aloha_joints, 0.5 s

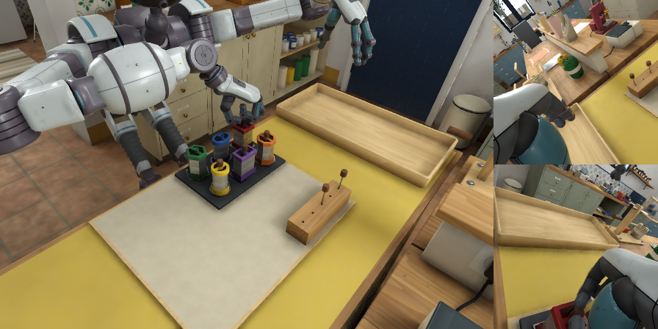R joints 136 44 -84 129 80 -62 40, 587 34 110, 1 6 -100, 63 78 5, 2, tips 24 41 133, 27 71 135, 9 56 79. L joints 150 67 -77 113 86 -91 44, 673 323 295, 0 0 -100, -100 4 0, 119, tips 21 14 152, 30 -130 154, 6 -130 154. Torso joints 265. Camera 1202 -523 651, -56 52 -64, 66 75 4
[2.610, 1.171, -1.337, 1.980, 1.499, -1.594, 0.762, 1.00, 0.021, 0.014, 0.152, 0.030, -0.130, 0.154, 0.006, -0.130, 0.154, 2.371, 0.768, -1.459, 2.256, 1.391, -1.089, 0.703, 0.02, 0.024, 0.041, 0.133, 0.027, 0.071, 0.135, 0.009, 0.056, 0.079, 0.265]

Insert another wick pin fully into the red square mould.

[2.611, 1.171, -1.337, 1.980, 1.499, -1.594, 0.762, 1.00, 0.021, 0.014, 0.152, 0.030, -0.130, 0.154, 0.006, -0.130, 0.154, 2.385, 0.763, -1.442, 2.243, 1.420, -1.105, 0.692, 0.09, 0.025, 0.034, 0.134, 0.027, 0.079, 0.135, 0.009, 0.055, 0.081, 0.265]
